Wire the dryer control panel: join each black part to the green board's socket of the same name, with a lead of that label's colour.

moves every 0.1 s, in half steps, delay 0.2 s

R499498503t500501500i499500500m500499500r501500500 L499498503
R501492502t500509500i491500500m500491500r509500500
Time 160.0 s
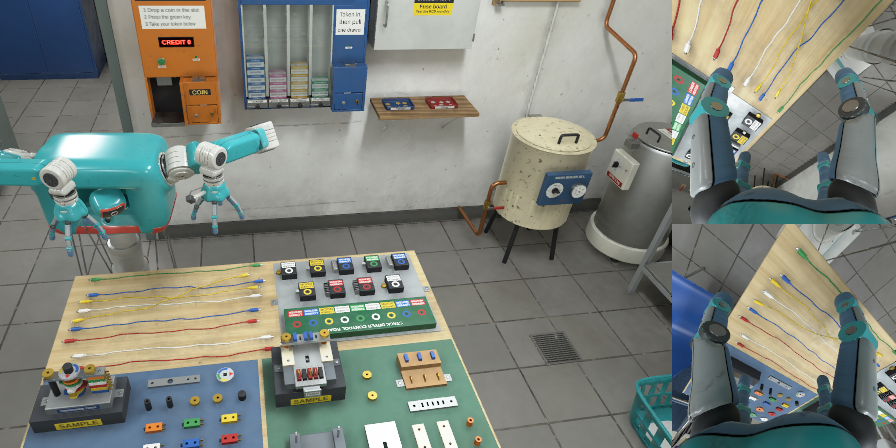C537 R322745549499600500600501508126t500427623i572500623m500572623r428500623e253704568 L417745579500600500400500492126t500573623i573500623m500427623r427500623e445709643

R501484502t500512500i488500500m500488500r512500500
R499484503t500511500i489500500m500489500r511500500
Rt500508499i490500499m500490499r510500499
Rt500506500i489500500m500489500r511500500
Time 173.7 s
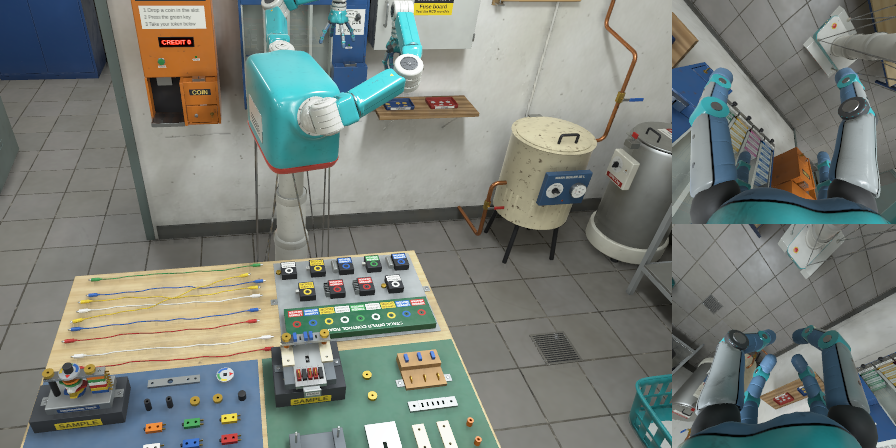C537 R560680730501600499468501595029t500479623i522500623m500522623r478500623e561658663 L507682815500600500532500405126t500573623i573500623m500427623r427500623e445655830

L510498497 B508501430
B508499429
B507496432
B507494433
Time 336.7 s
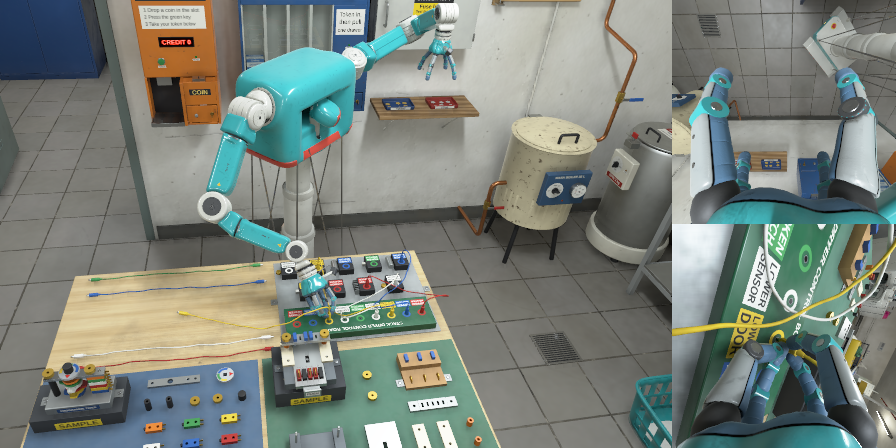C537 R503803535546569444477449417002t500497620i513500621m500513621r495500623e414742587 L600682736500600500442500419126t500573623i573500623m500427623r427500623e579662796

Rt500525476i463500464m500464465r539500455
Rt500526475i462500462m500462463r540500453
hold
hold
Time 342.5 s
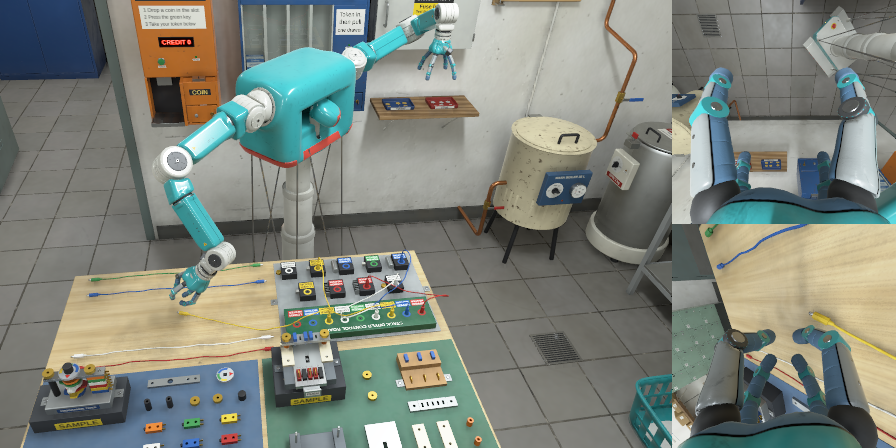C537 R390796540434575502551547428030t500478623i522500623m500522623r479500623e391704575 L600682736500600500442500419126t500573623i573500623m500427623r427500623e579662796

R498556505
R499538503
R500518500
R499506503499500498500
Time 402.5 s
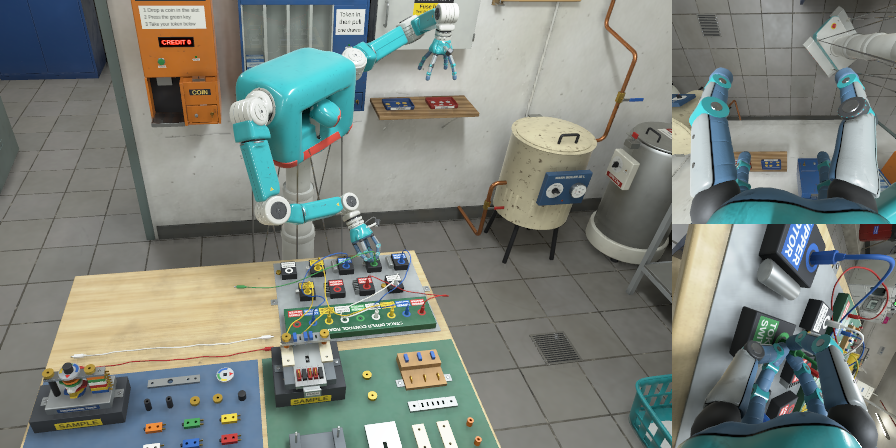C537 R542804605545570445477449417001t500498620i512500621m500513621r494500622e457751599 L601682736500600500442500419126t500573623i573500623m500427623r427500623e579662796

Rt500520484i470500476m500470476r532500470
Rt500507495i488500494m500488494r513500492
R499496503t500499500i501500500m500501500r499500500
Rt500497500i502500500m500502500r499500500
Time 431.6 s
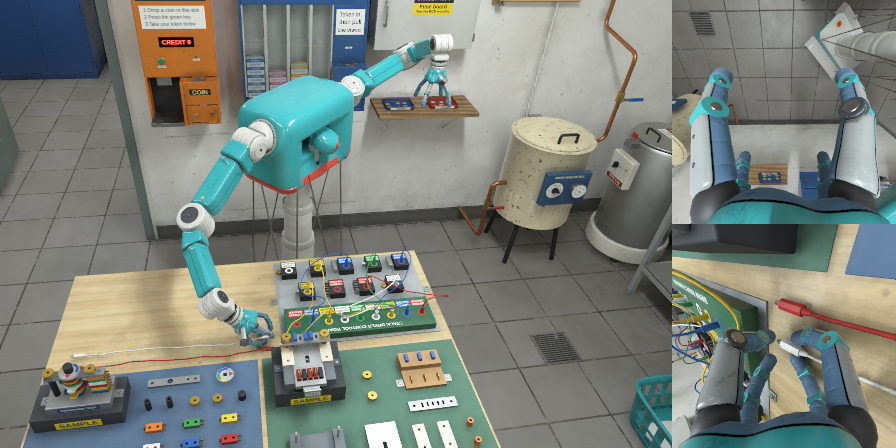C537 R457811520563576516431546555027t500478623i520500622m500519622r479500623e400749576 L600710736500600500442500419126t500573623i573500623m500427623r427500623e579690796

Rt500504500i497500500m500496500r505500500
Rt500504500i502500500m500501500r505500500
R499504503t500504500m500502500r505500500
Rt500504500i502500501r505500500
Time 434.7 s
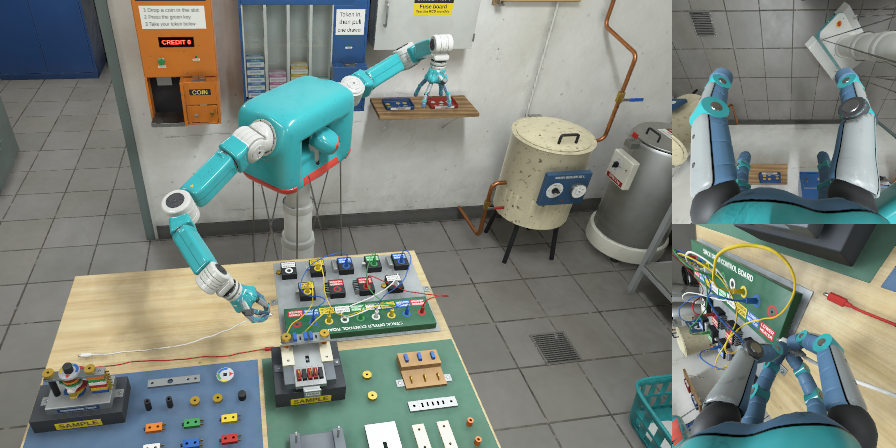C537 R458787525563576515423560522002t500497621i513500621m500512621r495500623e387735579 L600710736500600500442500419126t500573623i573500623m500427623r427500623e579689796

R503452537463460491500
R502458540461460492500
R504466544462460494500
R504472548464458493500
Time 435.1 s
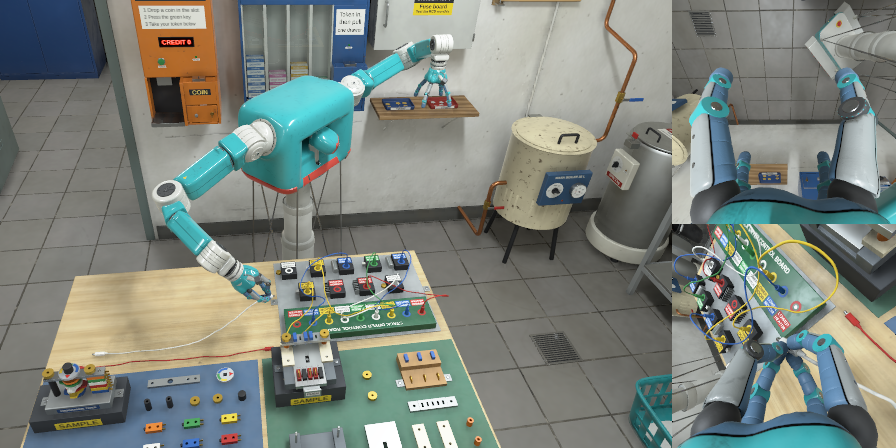C537 R458776532564576512427565479002t500497621i513500621m500512621r495500623e380732584 L600710736500600500442500419126t500573623i573500623m500427623r427500623e579689796

R504478548463458491500
R505482550463460491500
R505488550463460491500
R505492550461458492500
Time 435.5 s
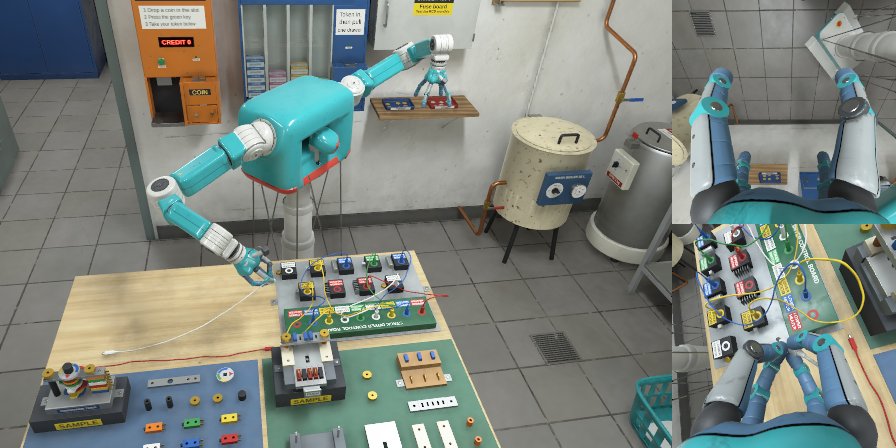C537 R459771543565576510444556440002t500497621i513500621m500512621r495500623e375734591 L600710736500600500442500419126t500573623i573500623m500427623r427500623e579689796

R507494549461458492500
R507496549463460491500
R506500552464460493500
R506500552462458494500
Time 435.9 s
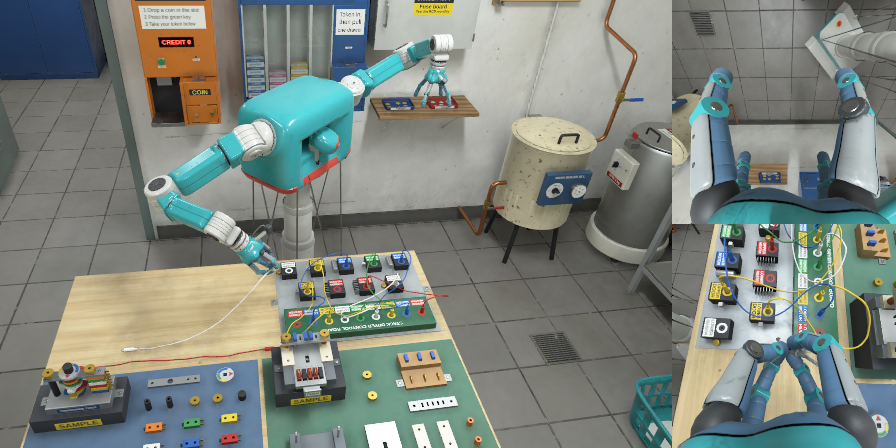C537 R461769554566574509471537412002t500497621i513500621m500512621r495500623e371739598 L600710736500600500442500419126t500573623i573500623m500427623r427500623e579689796

R507500549461458492500
R508504548463460491500
R508506551463460491500
R509510552461458492500
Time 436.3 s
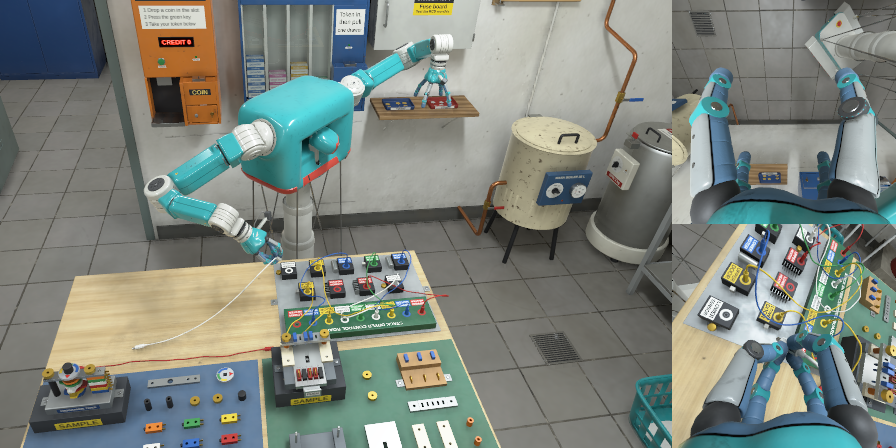C537 R463770565568573509503510401002t500497621i513500621m500512621r495500623e369743604 L600710736500600500442500419126t500573623i573500623m500427623r427500623e579689796

R510514551461458492500
R509522550462460494500
R508532548462460494500
R508542543463458491500
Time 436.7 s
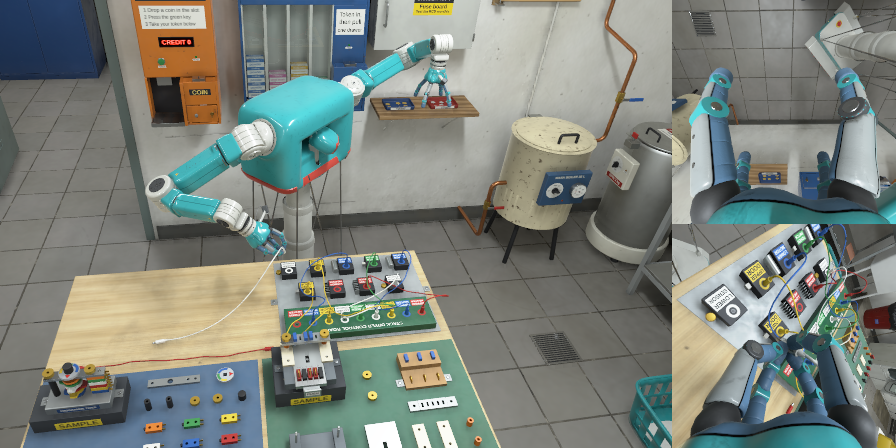C537 R465773576570571510533480408002t500497621i513500621m500512621r495500623e368747611 L600710736500600500442500419126t500573623i573500623m500427623r427500623e579689796

R507554537463460491500
R507568528471468493500
R505578522479478496500
R502570512488488500500
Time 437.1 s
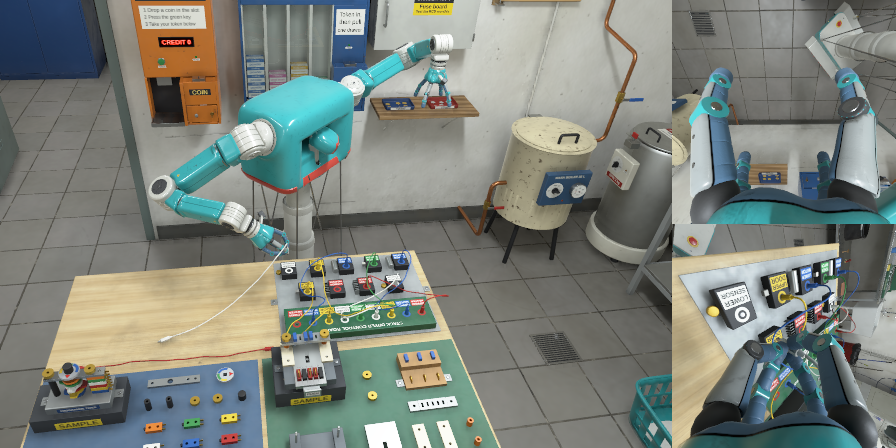C537 R467784585571569511556454431002t500497621i513500621m500512621r495500623e368752619 L600710736500600500442500419126t500573623i573500623m500427623r427500623e579689796

R500552504t500521483i469500475m500469475r536500465
R501528502500500500500i469500476m500470475r535500466
Rt500520484i470500477m500471477r534500468
hold
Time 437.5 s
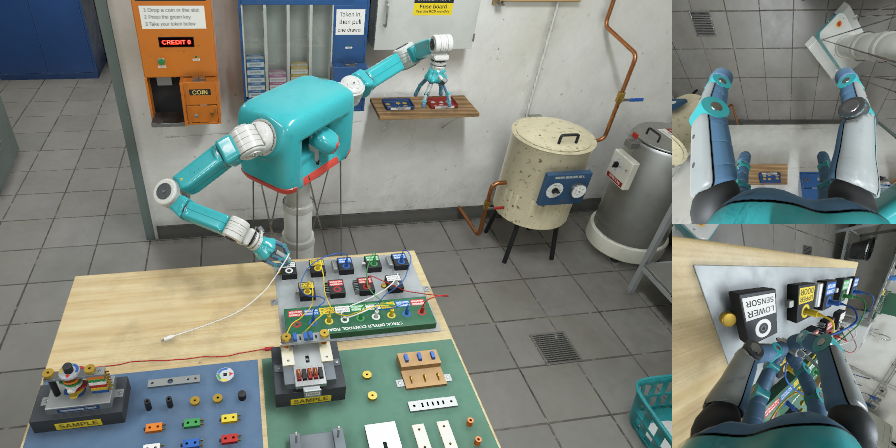C537 R467798588571570512560449439002t500497621i513500621m500512621r495500623e370756622 L600710736500600500442500419126t500573623i573500623m500427623r427500623e579689796

hold
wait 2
R496504505498500501500
R494512510497500502500
R496514509497500502500
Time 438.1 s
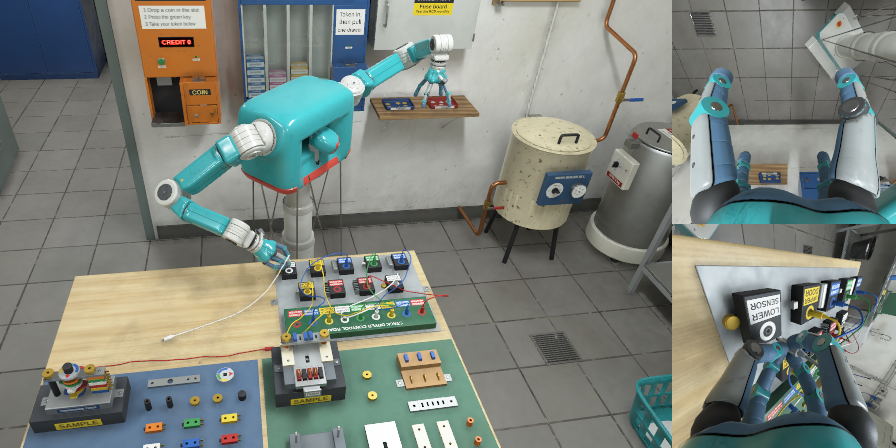C537 R467799588571570512560449439002t500497621i513500621m500512621r495500623e370756623 L600710736500600500442500419126t500573623i573500623m500427623r427500623e579689796

R499512503
R499510498
R499510498
R500508500
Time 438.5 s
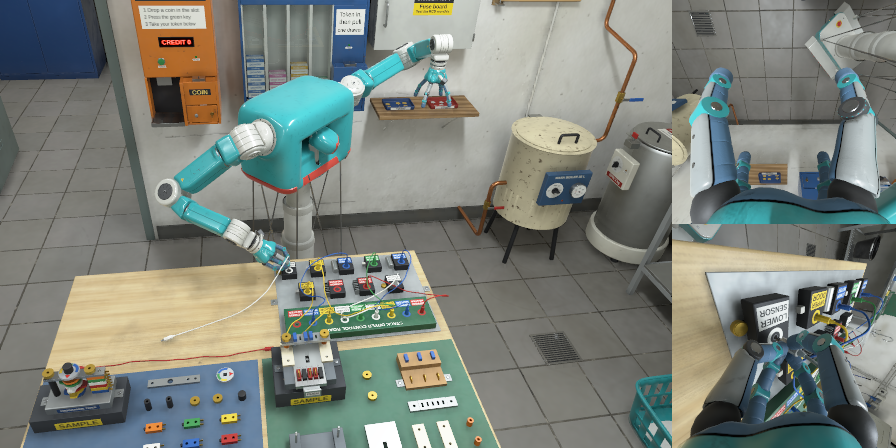C537 R467802589570571511561449440002t500497621i513500621m500512621r495500623e370757624 L600710736500600500442500419126t500573623i573500623m500427623r427500623e579689796

R498508501t500521483i469500475m500469475r536500465
Rt500524479i465500470m500466469r538500459
Rt500526476i463500465m500464464r540500453
Rt500527474i462500463m500462462r541500450
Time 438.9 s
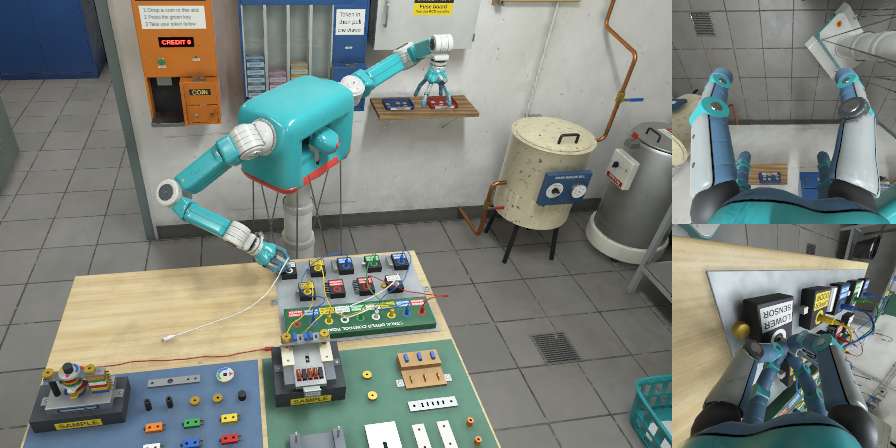C537 R467803589571570511561448440002t500497620i514500621m500512621r495500623e370758625 L600710736500600500442500419126t500573623i573500623m500427623r427500623e579689796

hold
hold
R498508501
R498512501
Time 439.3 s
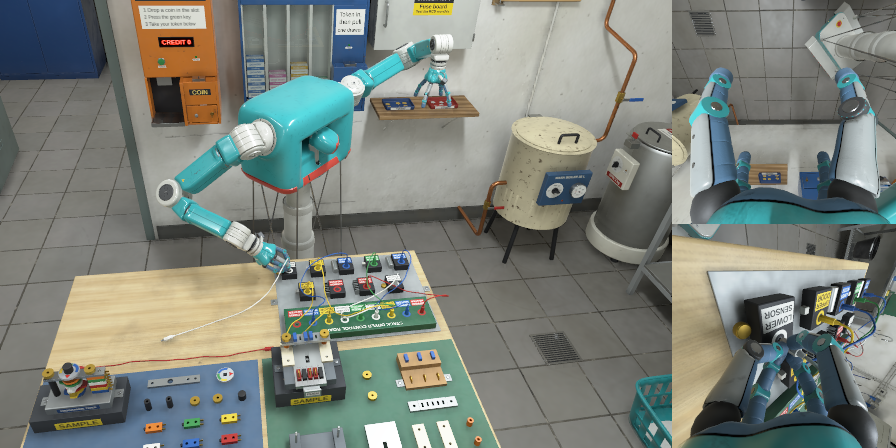C537 R467804589570570511561448440001t500497620i513500621m500512621r495500623e370758625 L600710736500600500442500419126t500573623i573500623m500427623r427500623e579689796

R497516499
R497518499
R497520499
R497520499
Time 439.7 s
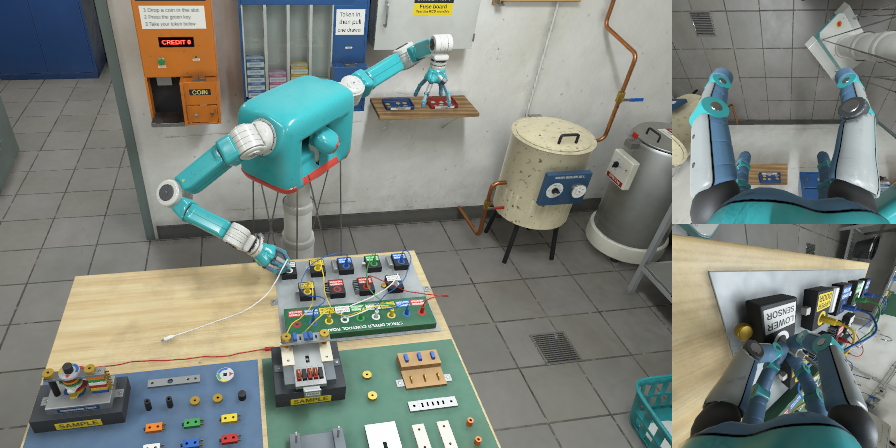C537 R467805589571570511560448440001t500497620i513500621m500512621r495500623e371758625 L600710736500600500442500419126t500573623i573500623m500427623r427500623e579689796

hold
R497520499
hold
hold
R497512499
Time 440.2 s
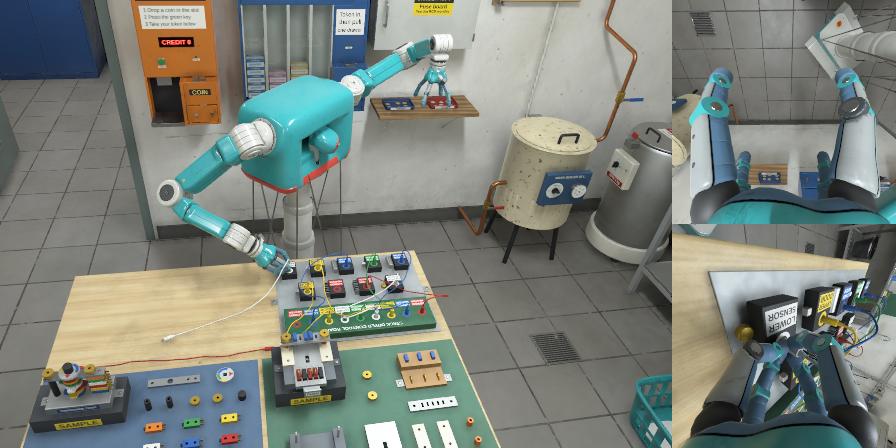C537 R467805589571569510560447440001t500497620i514500621m500512621r495500623e371758625 L600710736500600500442500419126t500573623i573500623m500427623r427500623e579689796

R497504499
R497498499
R497494499
R497494499
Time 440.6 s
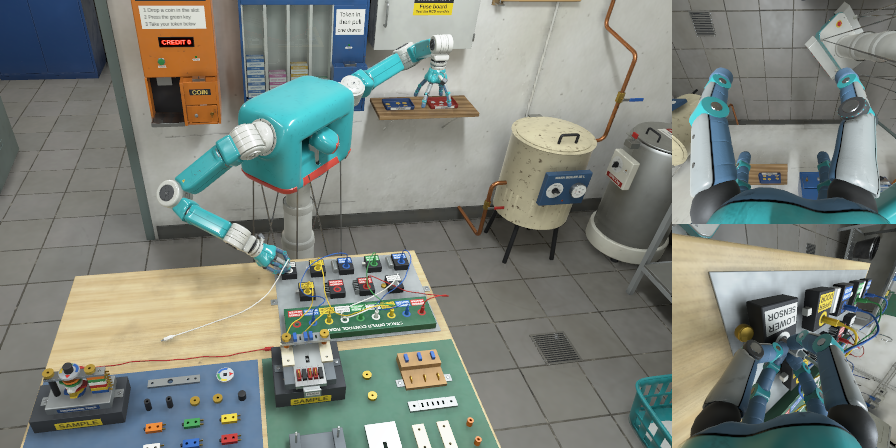C537 R467805589570570511561448440001t500497620i513500621m500512621r495500623e371758625 L601710736500600500442500419126t500573623i573500623m500427623r427500623e579689796

R497494499i462500462
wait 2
R497496499t500524478i464500467m500465466r538500457
Rt500509491i478500485m500479484r521500480
Rt500489501i499500499m500501499r494500497
Rt500481503i508500502m500510502r483500500
R497494499t500483504i509500502m500511502
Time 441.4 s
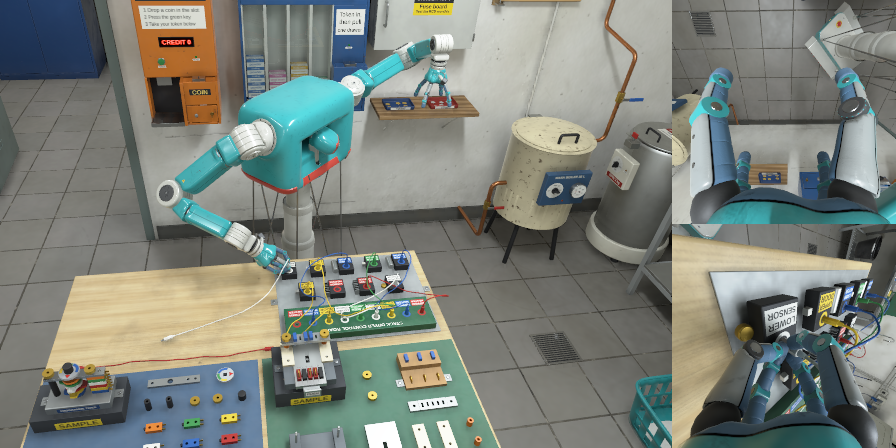C537 R467805589570571511561449440002t500496620i514500621m500512621r495500622e371758625 L600710736500600500442500419126t500573623i573500623m500427623r427500623e579689796

R497488499i509500502m500510502
R484474500t500492502i505500501m500505501r492500502
R470454492t500494502i501500500m500501500
R458436466t500498501i499500500m500499500r499500501
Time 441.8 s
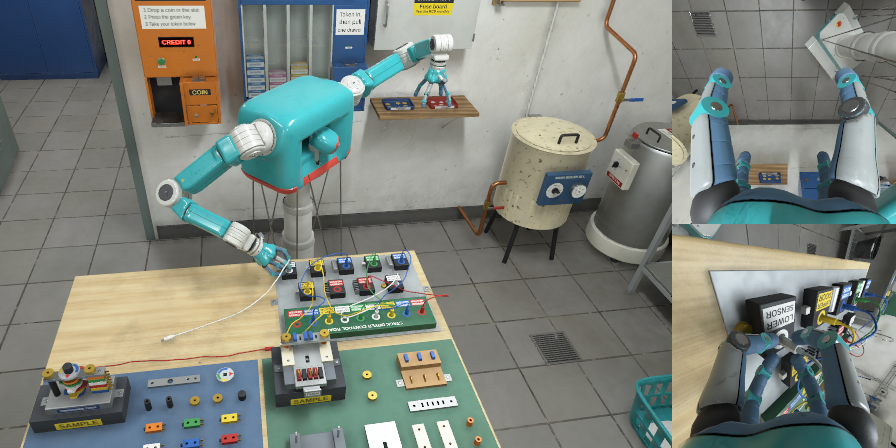C537 R466803589570571511561449439029t500480622i522500623m500523623r480500622e369756625 L600710736500600500442500419126t500573623i573500623m500427623r427500623e579689796

R452428438499500503500t500501500
R452440410495500516500r501500500
R455458390492498534500m500499500
R454468381490496544500
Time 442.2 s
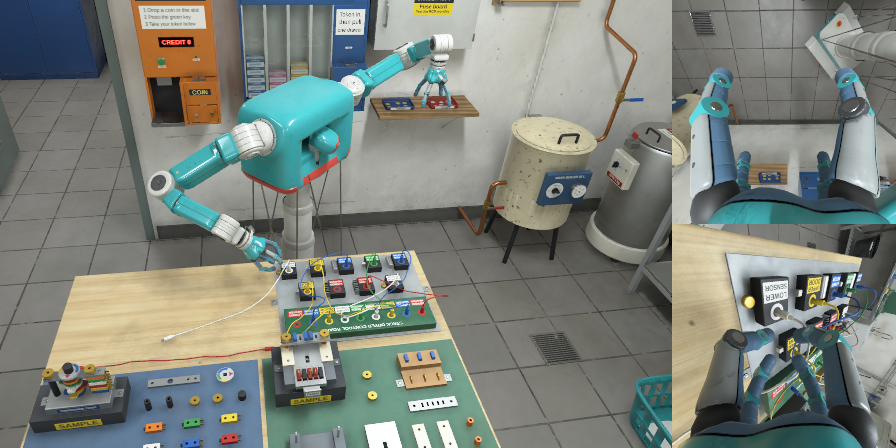C537 R456790579568573510562450440031t500478624i522500623m500522623r478500624e365745617 L600710736500600500442500419126t500573623i573500623m500427623r427500623e579689796

R453472382489496550500
R450472386486496553500
R448472387486496556500
R448476391486496556500
